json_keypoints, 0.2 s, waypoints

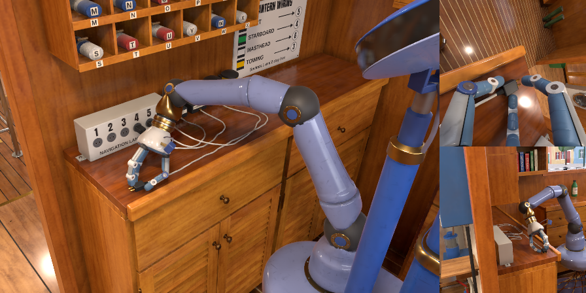R 492 321 22, -14 62 -77, 76 56 31, 36, tips 0 -25 146, 22 13 147, -22 13 146. Base. Camera -248 764 691, 59 -59 -55, -68 -73 4
{"arm": {"points": [508.6, 246.5, 114.4, 470.5, 305.2, 13.1, 513.0, 336.6, 30.5], "thumb": [0.0, -25.4, 145.8], "index": [22.4, 13.1, 146.5], "middle": [-22.4, 13.3, 146.4]}, "base": [0.0, 0.0, 0.000]}

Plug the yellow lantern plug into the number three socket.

{"arm": {"points": [498.6, 240.8, 113.1, 475.7, 307.0, 11.6, 525.6, 327.2, 29.3], "thumb": [0.0, -25.5, 146.2], "index": [22.2, 12.6, 145.7], "middle": [-22.4, 13.4, 146.4]}, "base": [0.2, -0.6, 0.000]}
